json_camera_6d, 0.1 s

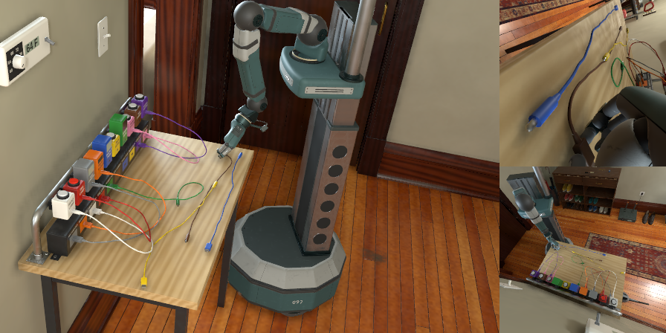R -109 -44 2256, -56 60 56, -28 51 -82, 7, tips 18 30 106, 18 60 108, 7 44 70. Base. Camera 1216, 11 -83 -55
{"arm": {"position": [-0.109, -0.044, 2.256], "rotation": [0.780, 0.615, 0.117, -0.277, 0.506, -0.817], "gripper": 0.007, "thumb": [0.018, 0.030, 0.106], "index": [0.018, 0.060, 0.108], "middle": [0.007, 0.044, 0.070]}, "base": [0.000, 0.000, 0.000]}

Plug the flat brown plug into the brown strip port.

{"arm": {"position": [-0.111, -0.045, 2.254], "rotation": [0.684, 0.658, 0.314, -0.132, 0.535, -0.834], "gripper": 0.006, "thumb": [0.017, 0.030, 0.106], "index": [0.018, 0.058, 0.107], "middle": [0.007, 0.044, 0.071]}, "base": [0.000, 0.000, 0.000]}
